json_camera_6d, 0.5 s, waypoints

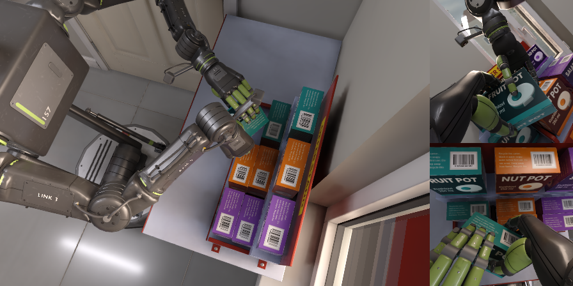R 57 -36 896, -10 -31 94, 60 73 31, 56, tips 15 10 125, 21 81 126, 4 80 125, -13 80 122, -28 83 110. L 66 -83 899, 53 68 50, -38 -34 86, 90, tips 14 6 124, 21 -100 126, 4 -100 125, -13 -99 122, -27 -96 107. Base. Camera 1030, -6 -33 -94
{"right": {"position": [0.057, -0.036, 0.896], "rotation": [0.790, -0.602, -0.115, 0.604, 0.735, 0.307], "gripper": 0.056, "thumb": [0.015, 0.010, 0.125], "index": [0.021, 0.081, 0.126], "middle": [0.004, 0.080, 0.125], "ring": [-0.013, 0.080, 0.122], "little": [-0.028, 0.083, 0.110]}, "left": {"position": [0.066, -0.083, 0.899], "rotation": [-0.758, 0.647, -0.076, -0.375, -0.337, 0.863], "gripper": 0.090, "thumb": [0.014, 0.006, 0.124], "index": [0.021, -0.100, 0.126], "middle": [0.004, -0.100, 0.125], "ring": [-0.013, -0.099, 0.122], "little": [-0.027, -0.096, 0.107]}, "base": [0.000, 0.000, 0.000]}

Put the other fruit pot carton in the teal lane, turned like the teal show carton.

{"right": {"position": [0.057, -0.036, 0.897], "rotation": [0.790, -0.602, -0.113, 0.604, 0.735, 0.308], "gripper": 0.038, "thumb": [0.016, 0.025, 0.123], "index": [0.021, 0.072, 0.125], "middle": [0.004, 0.073, 0.124], "ring": [-0.013, 0.075, 0.121], "little": [-0.028, 0.088, 0.109]}, "left": {"position": [0.066, -0.083, 0.898], "rotation": [-0.758, 0.647, -0.078, -0.375, -0.336, 0.864], "gripper": 0.076, "thumb": [0.015, -0.002, 0.126], "index": [0.021, -0.095, 0.127], "middle": [0.004, -0.098, 0.125], "ring": [-0.013, -0.098, 0.122], "little": [-0.027, -0.096, 0.107]}, "base": [0.000, 0.000, 0.000]}
